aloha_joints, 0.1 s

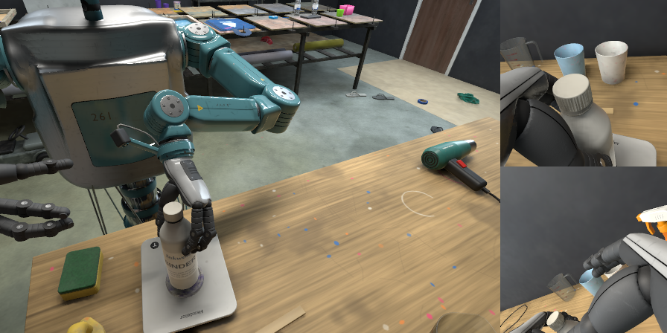R joints 32 26 -6 123 -113 61 -111, 496 -101 1161, 4 98 -18, 100 -4 0, 96, tips 15 -12 123, 21 106 124, 4 106 125. L joints 78 24 -73 113 31 -94 118, 538 31 1031, 27 -43 -86, -85 -52 -1, 47, tips 15 -16 124, 22 -77 125, 4 -79 125. Torso joints 315. Camera 875 -9 1433, -71 37 -60, 44 90 3
[1.358, 0.421, -1.277, 1.971, 0.535, -1.645, 2.062, 0.49, 0.015, -0.016, 0.124, 0.022, -0.077, 0.125, 0.004, -0.079, 0.125, 0.567, 0.459, -0.103, 2.151, -1.972, 1.065, -1.936, 1.00, 0.015, -0.012, 0.123, 0.021, 0.106, 0.124, 0.004, 0.106, 0.125, 0.315]

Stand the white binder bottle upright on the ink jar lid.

[1.347, 0.426, -1.282, 1.971, 0.523, -1.637, 2.063, 0.34, 0.017, -0.042, 0.119, 0.021, -0.060, 0.122, 0.004, -0.070, 0.123, 0.567, 0.459, -0.103, 2.151, -1.972, 1.065, -1.935, 1.00, 0.015, -0.012, 0.123, 0.021, 0.106, 0.124, 0.004, 0.106, 0.125, 0.315]
